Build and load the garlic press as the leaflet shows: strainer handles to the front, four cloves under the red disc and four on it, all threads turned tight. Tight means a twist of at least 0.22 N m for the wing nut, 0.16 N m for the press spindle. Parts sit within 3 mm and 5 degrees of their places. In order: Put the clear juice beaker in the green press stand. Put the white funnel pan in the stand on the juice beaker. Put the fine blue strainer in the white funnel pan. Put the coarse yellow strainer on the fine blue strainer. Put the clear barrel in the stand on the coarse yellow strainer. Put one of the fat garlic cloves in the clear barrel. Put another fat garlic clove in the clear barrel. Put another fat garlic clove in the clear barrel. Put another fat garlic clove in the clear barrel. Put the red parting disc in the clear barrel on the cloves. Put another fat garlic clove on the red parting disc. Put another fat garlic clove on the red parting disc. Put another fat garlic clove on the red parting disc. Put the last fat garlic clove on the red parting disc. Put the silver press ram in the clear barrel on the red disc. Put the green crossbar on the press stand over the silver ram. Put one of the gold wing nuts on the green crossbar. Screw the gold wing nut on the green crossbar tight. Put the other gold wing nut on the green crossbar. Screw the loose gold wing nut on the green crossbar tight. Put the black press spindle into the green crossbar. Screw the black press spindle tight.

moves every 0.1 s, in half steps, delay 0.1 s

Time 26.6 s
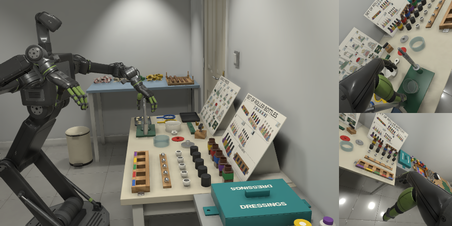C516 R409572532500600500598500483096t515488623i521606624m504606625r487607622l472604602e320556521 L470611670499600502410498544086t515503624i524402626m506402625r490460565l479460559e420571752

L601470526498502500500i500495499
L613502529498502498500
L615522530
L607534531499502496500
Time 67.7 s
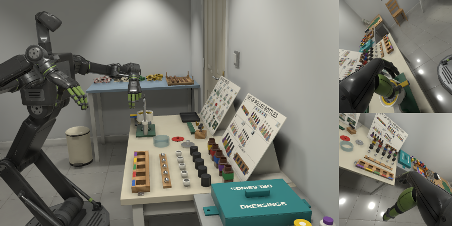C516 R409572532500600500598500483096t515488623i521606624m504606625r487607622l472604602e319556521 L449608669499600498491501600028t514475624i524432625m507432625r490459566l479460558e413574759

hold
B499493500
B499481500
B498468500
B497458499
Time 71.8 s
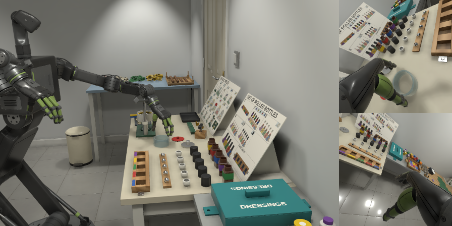C516 R399572492500600501598500482096t515488623i521606624m504606625r487607622l472604602e309556481 L491631618500600500424500565096t515510624i524398626m507396625r490460566l478460559e419582688

L496538501t500493501i500502500m499504500
L500522502
Lm500505500
Lt500496500m500505500
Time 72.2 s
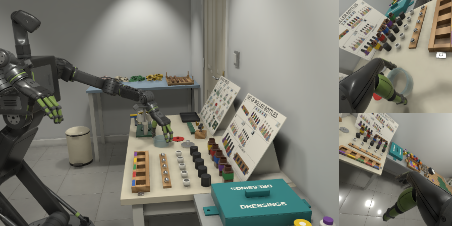C516 R399572492500600500598500482096t515488623i521606624m504606625r487607622l472604602e309556481 L491638617500600500424500565089t515505625i524403627m506399625r490460566l478460559e418585686

Lt500497500i500492498m500505500
Lt500501500m500505500
Lm500505500
Lt500499500i500498499m500501500
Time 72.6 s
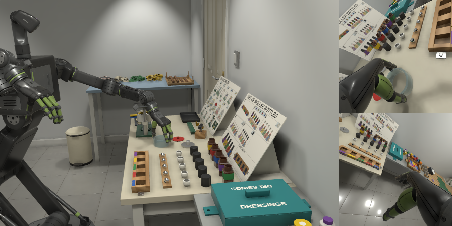C516 R398572492500600501598500482096t515488623i521606624m504606625r487607622l472604602e309556481 L491638617500600500424500565085t515502625i524399626m506405625r490460566l478460559e418586686

Lt500491501i500503501m500502500r500500499l501500499
Lt500484501i500506502m500505500r500500497l500500497
Lt500482501i500506502m500509500l501500497
Lt500486500m500510499r500500497
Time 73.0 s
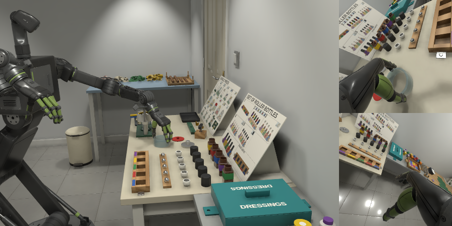C516 R398572492500600501598500482096t515488623i521606624m504606625r487607622l472604602e309556481 L491638617500600500424500565081t515499625i523401626m506405625r490460565l479460558e418586686

Lt500486500i500504501m500513499r500500497l501499498
L499498506l500500498
L499474506i500502500m500511499r500500497l500500498
L499440504r500500497l500500498
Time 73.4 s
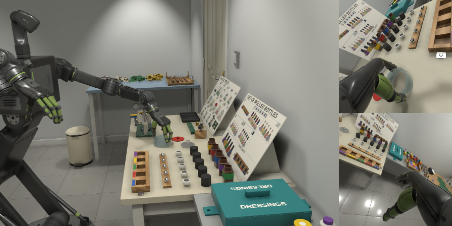C516 R398572492500600501598500482096t515488623i521606624m504606625r487607622l472604602e309556481 L491638617500600500424500565079t516499625i524404627m506406625r490460562l479460555e417586686

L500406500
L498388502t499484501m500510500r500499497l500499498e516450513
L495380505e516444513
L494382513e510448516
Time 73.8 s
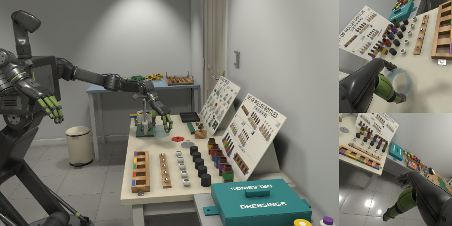C516 R399572493500600500598500482096t515488623i521606624m504606625r487607622l472604602e309556481 L491622618500600500424500564079t515500625i524405627m506407625r490460558l479460553e420578689

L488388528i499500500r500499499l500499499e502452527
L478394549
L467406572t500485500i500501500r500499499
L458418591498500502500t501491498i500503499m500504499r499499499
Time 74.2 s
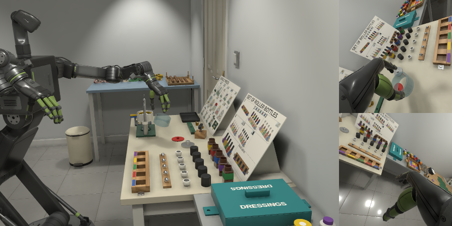C516 R399572492500600501598500482096t515488623i521606624m504606625r487607622l472604602e309556481 L488597623501600500424500564062t514488626i523407628m506414625r490459557l478458551e420568696

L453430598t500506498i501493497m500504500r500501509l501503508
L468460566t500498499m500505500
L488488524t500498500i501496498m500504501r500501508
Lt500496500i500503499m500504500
